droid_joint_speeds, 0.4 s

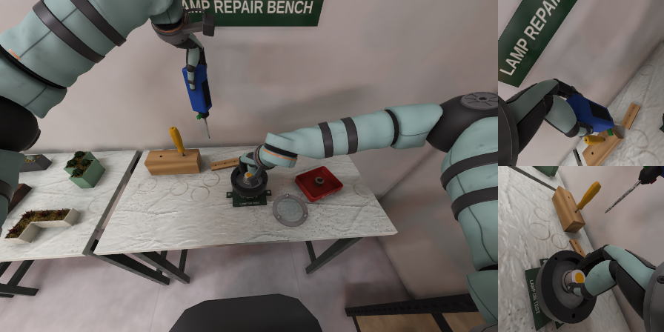R joints 98 51 -94 114 -140 58 -128, 490 -36 110, 0 0 -100, 84 55 0, 23, tips 13 21 104, 18 56 105, 3 57 105. L joints 101 43 -50 81 105 -115 85, 594 80 359, -2 2 -100, -99 14 2, 36, tips 4 -12 104, 18 -59 105, 4 -63 105. Torso joints 233. Base. Head -4 40. Camera 150 -7 536, 67 -6 -74, -8 -100 1

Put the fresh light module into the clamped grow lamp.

[-0.05, -0.03, -0.02, -0.03, -0.06, -0.03, 0.03, 0.91, 0.005, 0.021, -0.017, -0.001, -0.015, -0.010, 0.001, -0.009, -0.004, 0.00, -0.01, 0.00, -0.02, -0.01, 0.00, -0.01, 0.74, 0.000, 0.000, 0.000, 0.000, 0.000, 0.000, 0.000, 0.000, 0.000, 0.000, 0.000, 0.000, 0.000, 0.00, 0.00]
